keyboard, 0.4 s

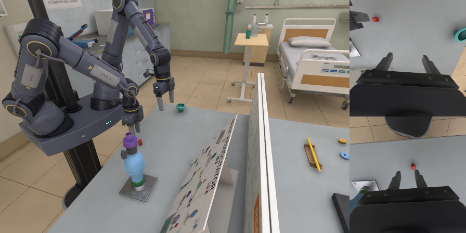R -199 541 728, -1 100 -1, 31 1 95, 38. L -53 451 830, 7 100 -5, 51 1 86, 82. Base. Camera 625, -2 53 85, 100 3 0

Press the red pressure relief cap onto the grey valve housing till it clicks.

R> d10 f31 w15 e1 L> d27 f31 w83 i1 q5 j1
